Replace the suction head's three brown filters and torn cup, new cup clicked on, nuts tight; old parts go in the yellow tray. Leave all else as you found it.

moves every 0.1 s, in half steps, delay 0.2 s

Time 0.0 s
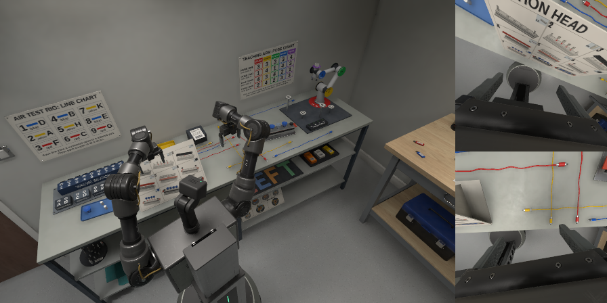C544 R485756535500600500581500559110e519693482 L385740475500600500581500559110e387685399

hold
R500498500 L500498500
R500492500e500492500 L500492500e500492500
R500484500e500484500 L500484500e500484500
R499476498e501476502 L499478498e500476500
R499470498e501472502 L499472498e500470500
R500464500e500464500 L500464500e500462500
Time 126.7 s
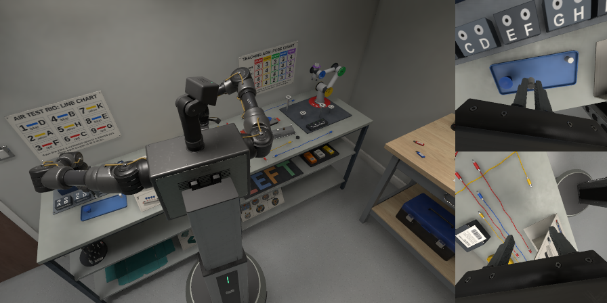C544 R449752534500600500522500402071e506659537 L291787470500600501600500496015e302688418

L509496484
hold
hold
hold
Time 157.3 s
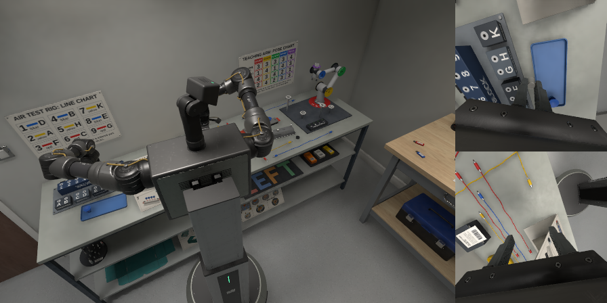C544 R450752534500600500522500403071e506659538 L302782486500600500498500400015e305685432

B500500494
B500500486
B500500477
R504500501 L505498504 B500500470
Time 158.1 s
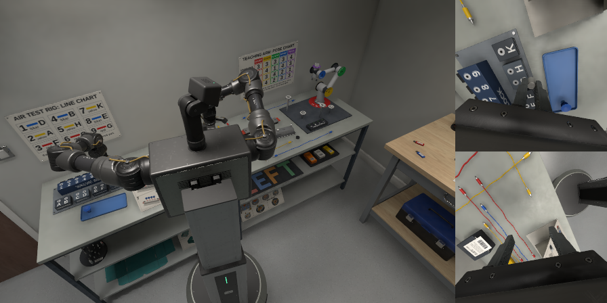C544 R461752535500600500514500401071e517659534 L310782500500600500489500401015e308685446

L502498501500502500500 B500500438
B500500432
B500500429
R503500499 B500500424
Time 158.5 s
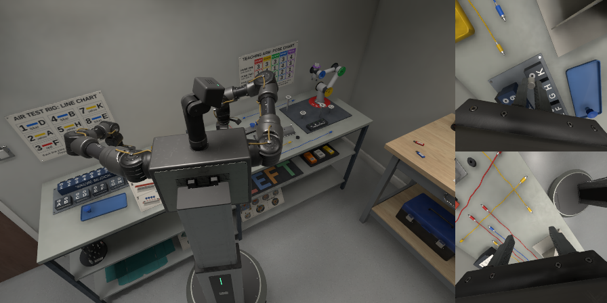C544 R481752534500600500498500400071e537659524 L326782524500600500473500404015e316685471

B500500419
L503498499 B500500416
B500500414
B500500413
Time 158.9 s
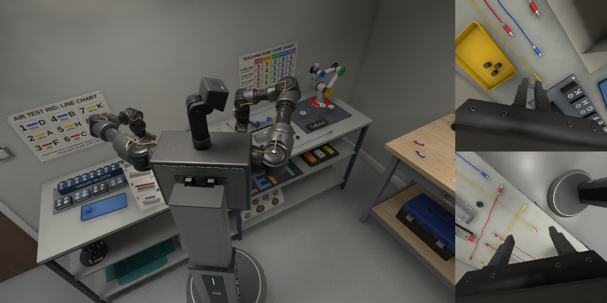C544 R508752527500600500476500403071e560659505 L354782550500600500452500412015e333685501

B500500413
B500500412
B500500413
B500500413
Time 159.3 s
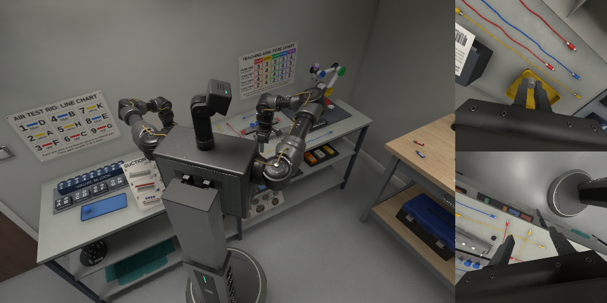C544 R536752513500600500453500412071e581659478 L393782573500600500432500427015e360685531

B500500414
B500500418
B500500421
B500500425
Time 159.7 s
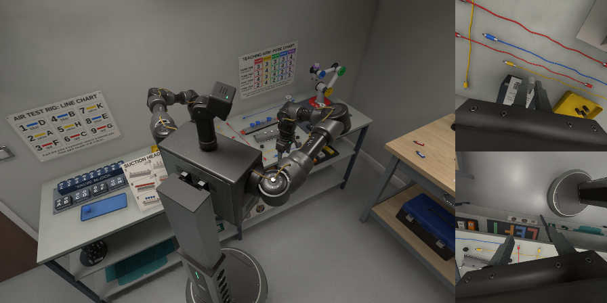C544 R559752491500600500432500426071e594659447 L436782586500600500416500446015e393685552

B500500429
L498500501 B500500433
B500500440
B500500446
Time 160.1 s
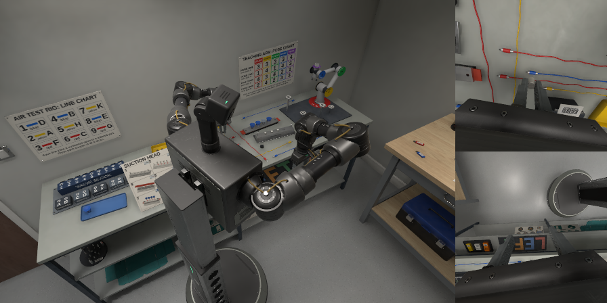C544 R575752468500600500418500443071e599659417 L476782587500600500406500466015e427685564

L497500499 B500500452
R498498501 L496500501 B500500458
Le500490500 B500500466
R500500503 B500500472
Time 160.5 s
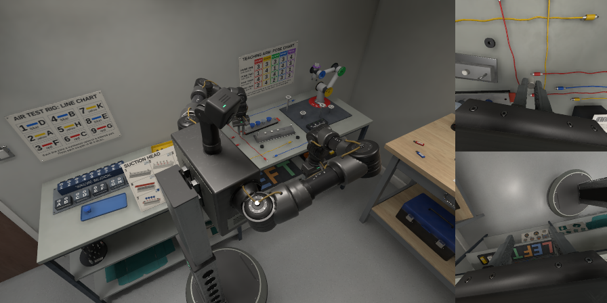C544 R583752449500600500410500457071e599659395 L504782583500600500402500482015e452685568

R500500503 B500500480
R498500501 B500500488
L496500501 B501500496
B508500499
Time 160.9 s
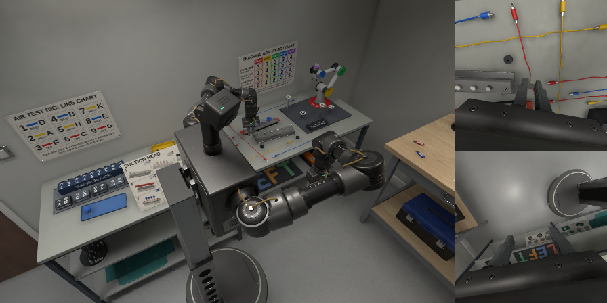C544 R586752439500600500406500465071e597659384 L519782579500600500401500490015e466684569

B519500499
L504502502500498500500 B532500497
R511506504 B544500496
L513504502 B553500495
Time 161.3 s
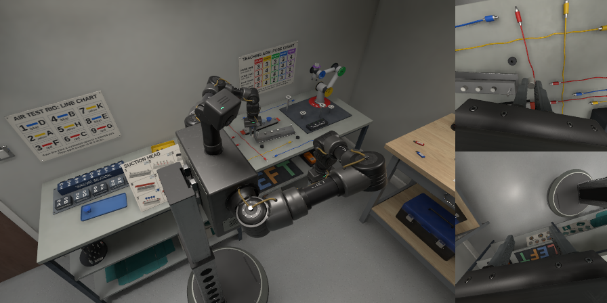C544 R588751439500600500406501466071e600659384 L522782580500600500400500491015e470684570

B560500494
B563500493
B563499493
B560499494
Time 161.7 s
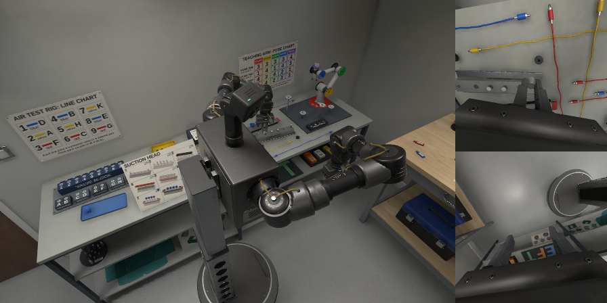C544 R609752447500600500406500467071e618659391 L544782588500600500400500491015e491684579

B555500496
B545500498
B535500496
B522500497
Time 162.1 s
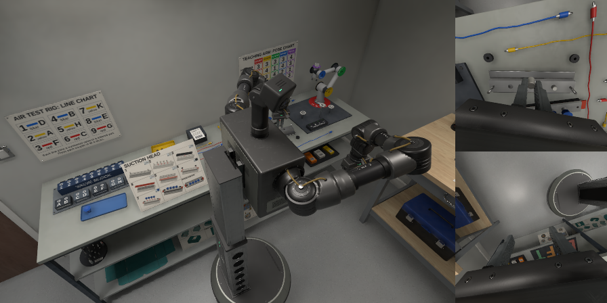C544 R632752455500600500405500469071e640659399 L570782597499600500400499493015e517684589

hold
hold
hold
hold
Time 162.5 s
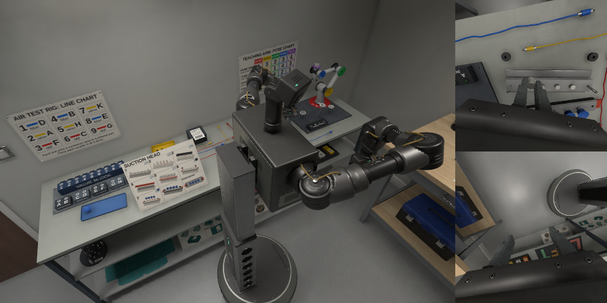C544 R642752459499600500405499469071e650659403 L581783601499600500400499494015e528684593

hold
hold
hold
hold
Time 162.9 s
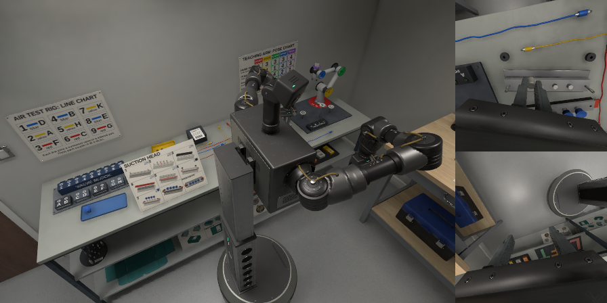C544 R641751458500600500405500469071e649659402 L580782601500600500400500494015e527684593

hold
hold
L501504504
L502520520500502500500
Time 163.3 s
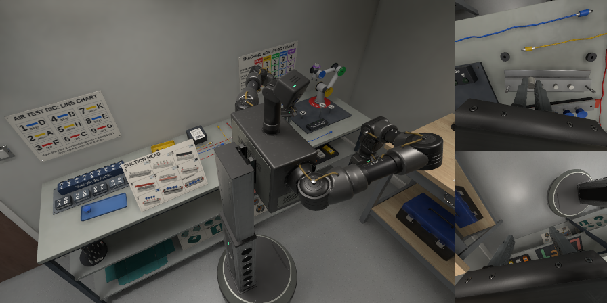C544 R641751458500600500405500469071e650659402 L580782601500600500400500494015e527684593

L500538538
L499552555500504500500
L499558564500504500500
L500548552
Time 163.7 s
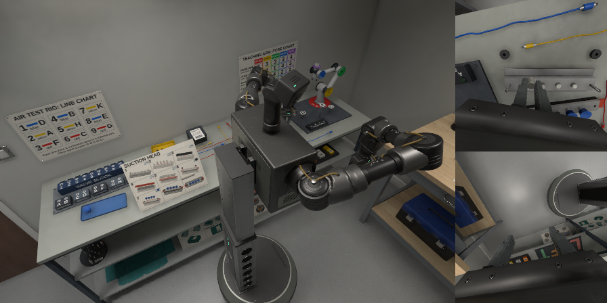C544 R641752458500600500405500469071e649659402 L580786605500600500400500494015e529686593

L500530533501502499500
L501512513
L498502504
hold
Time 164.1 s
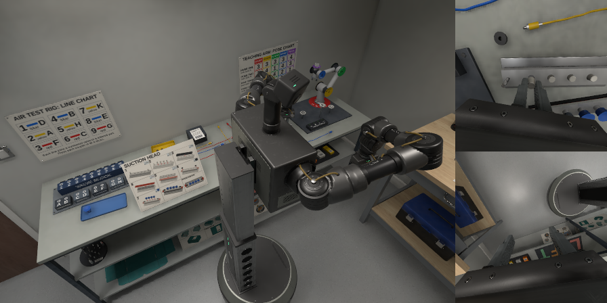C544 R641752458500600500405500469071e649659402 L580796615500600499400500497015e535692590

hold
hold
hold
hold
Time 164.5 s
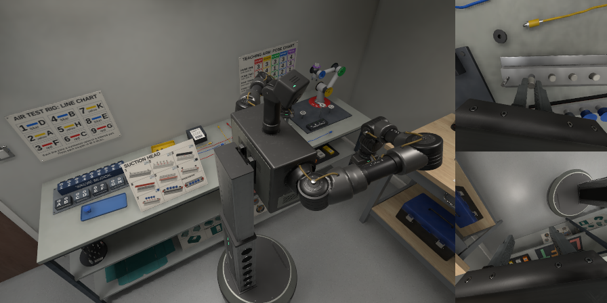C544 R641751458500600500405500469071e649659402 L580796615500600500400500497015e535693590

hold
hold
L500504500
L500510500
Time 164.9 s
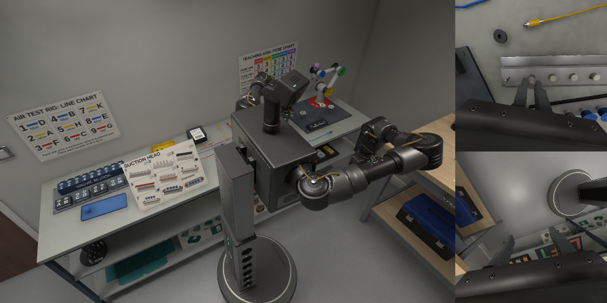C544 R641752458500600500405500469071e649659402 L580796615500600500400500497015e535693590

L499514499
L499512499
L499512499
L500510500
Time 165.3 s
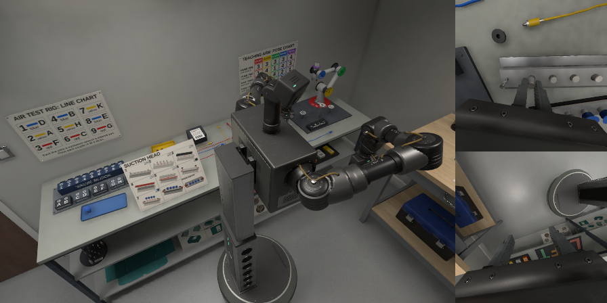C544 R641752458500600500405500469071e649659402 L580798615500600500400500497015e535694590

L500510500
L500510500
L500512500
L500510500
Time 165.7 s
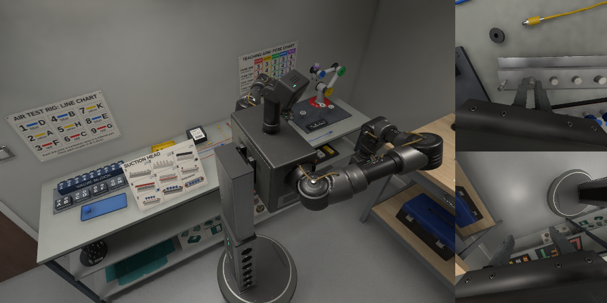C544 R641751458500600500405500469071e649659402 L580800615500600500400500497015e536695590

L500510500
L500510500
L500508500
L499504499
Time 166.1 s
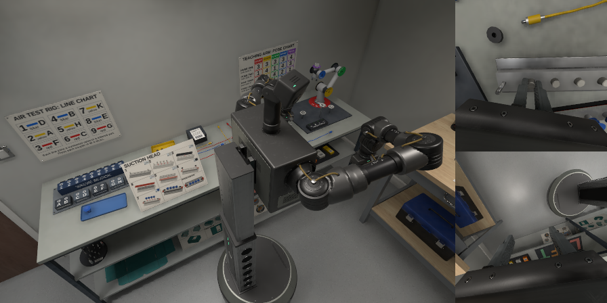C544 R641752458500600500405500469071e649659402 L580802615500600500400500497015e536697589

L499502499
hold
hold
L500502500500500500513
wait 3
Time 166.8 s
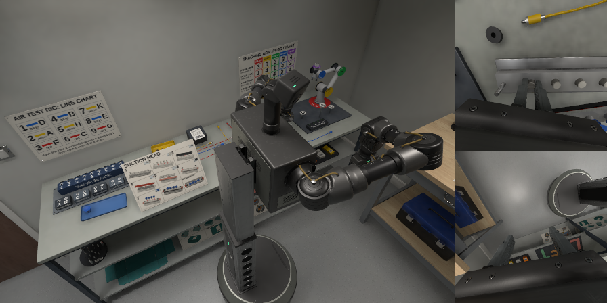C544 R641751458500600500405500469071e649659402 L580803615500600500400500497015e537698589

hold
hold
L499490499
L499466499
L496440501500502500503
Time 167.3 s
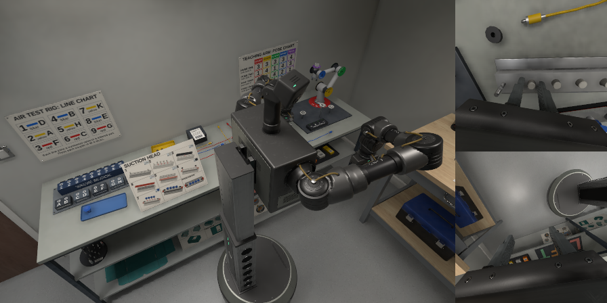C544 R641752458500600500405500469071e649659402 L580803615500600500400500497028e537698589

L490418507500508500500
L468420516499524501511
L438450530499550501500
L414482542499572501509e439470513
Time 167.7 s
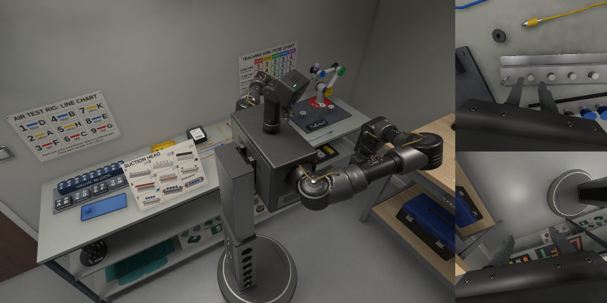C544 R641752458500600500405500469071e649659402 L579793616500600500400500499030e532691591

L401498549500580500500
L402500550500580500509
L399500550500582500500e430504507
L408500548500578500507
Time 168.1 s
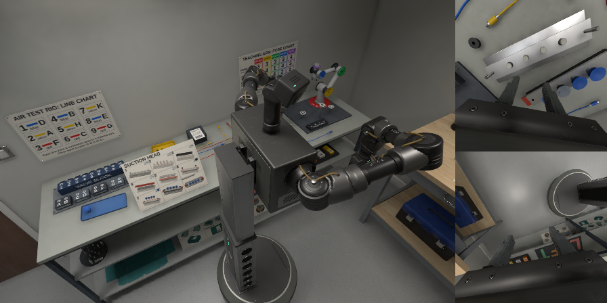C544 R641751458500600500405500469071e649659402 L564786623500600500409500541047e520684594

L414506542500572500500
L435514533500558500500
L463522518500532500500
L487522507
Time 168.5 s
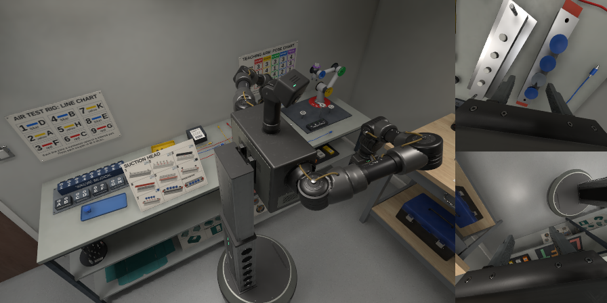C544 R641751458500600500405500469071e650659402 L544787633500600500444500583063e508684595

L499512501
hold
hold
hold
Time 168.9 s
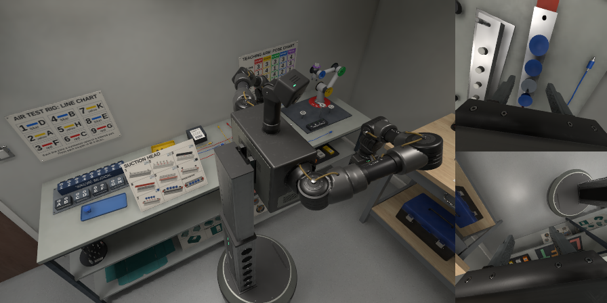C544 R641752458500600500405500469071e650659402 L539791636500600500456500590063e507686595

hold
hold
hold
hold
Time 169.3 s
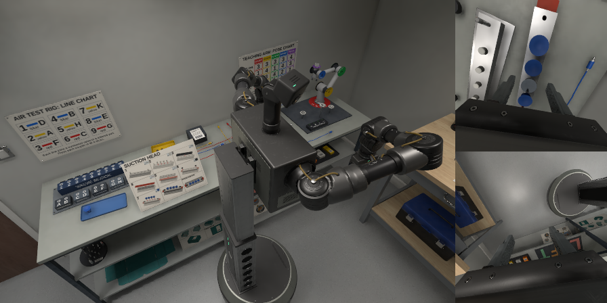C544 R641751458500600500405500469071e649659402 L539791636500600500456500590063e507686595

hold
L501498499
hold
L503500500
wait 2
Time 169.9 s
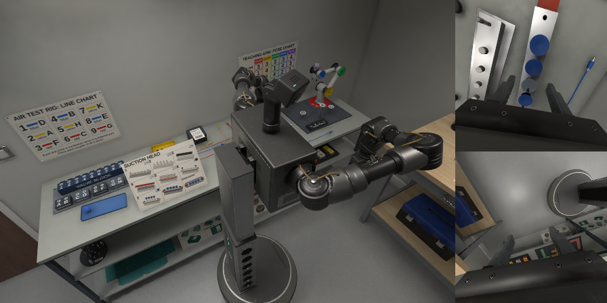C544 R641751458500600500405500469071e650659402 L539791636500600500456500590063e507686595

hold
L499518499
L499538501
L499548501
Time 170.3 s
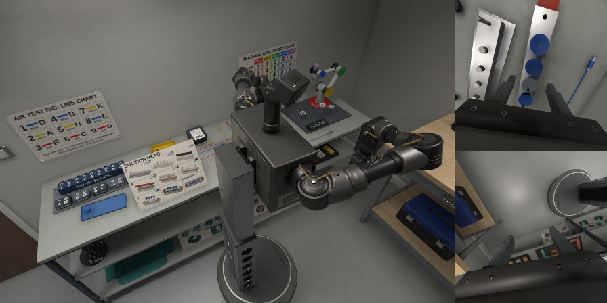C544 R641751458500600500405500469071e650659402 L540791636500600500456500590063e508686595

L500546503
L500544500
L499542499
L499542499
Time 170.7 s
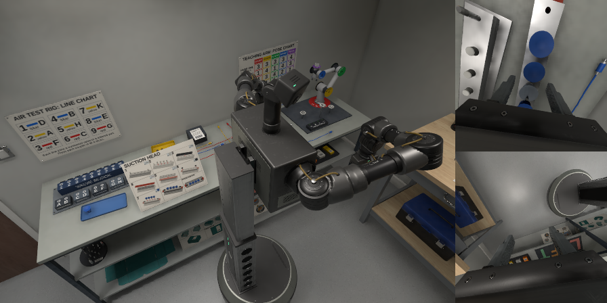C544 R641752458500600500405500469071e649659402 L540800636500600500456500590063e511691594

L499542499
L500536500
L500528500
L500516500
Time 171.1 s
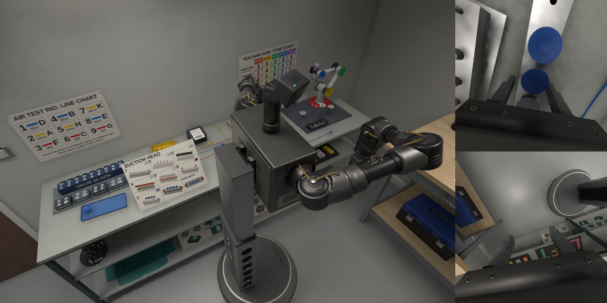C544 R641751458500600500405500469071e650659402 L539809636500600500456500590063e515698593

hold
hold
L500498500500500500474
L500500500
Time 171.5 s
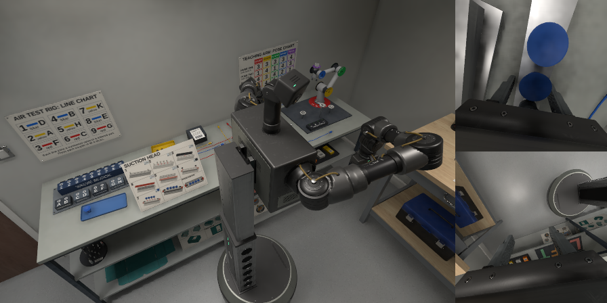C544 R641752458500600500405500469071e650659402 L539812636500600500456500590063e517701592

hold
hold
hold
hold
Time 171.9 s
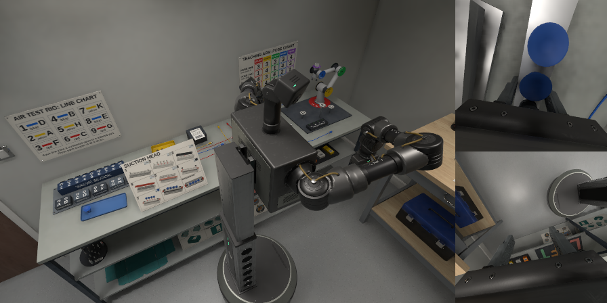C544 R641752458500600500405500469071e650659402 L540812636500600500456500590050e517701592

L500476500
L500450500
L501418501
L503398497
L517396498500504500500
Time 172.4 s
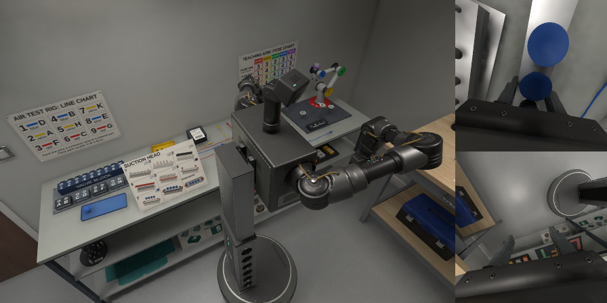C544 R641752459500600500405500469071e649659402 L540806636500600500456500590050e515698593

L538412500500510500500
L561444504500518500500
L571472505500524500500
L556488505500520500500
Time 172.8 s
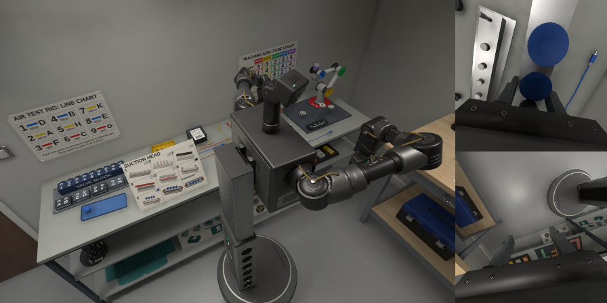C544 R641751458500600500405500469071e649659402 L544788636500600500460500592050e510686595

L538492503500512500500
L516492499
L503492497501502499500
hold
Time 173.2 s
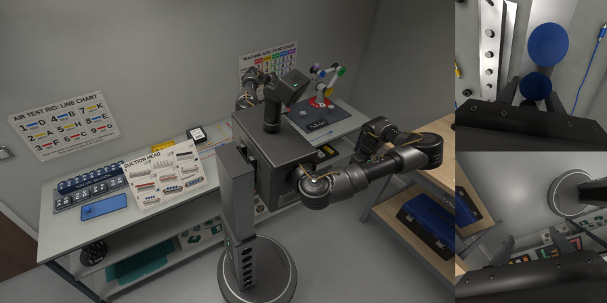C544 R641752459500600500405500469071e650659402 L555787637499600499472501596050e521686594

hold
hold
hold
hold
